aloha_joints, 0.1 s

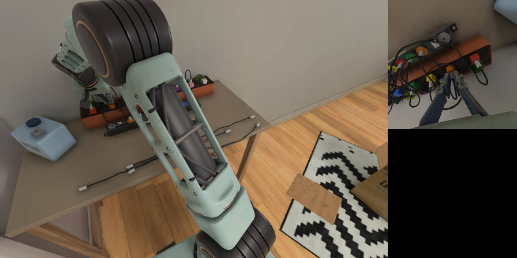R joints -19 33 2 83 -31 39 54, 698 166 911, 54 -11 -84, 22 97 1, 11. Torso joints 210. Base. Camera -8 100 1349, 63 -30 -71, -43 -90 0
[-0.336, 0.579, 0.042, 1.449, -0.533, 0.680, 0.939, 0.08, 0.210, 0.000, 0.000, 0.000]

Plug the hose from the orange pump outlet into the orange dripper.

[-0.234, 0.565, 0.129, 1.499, -0.496, 0.599, 0.738, 0.00, 0.210, 0.000, 0.000, 0.000]
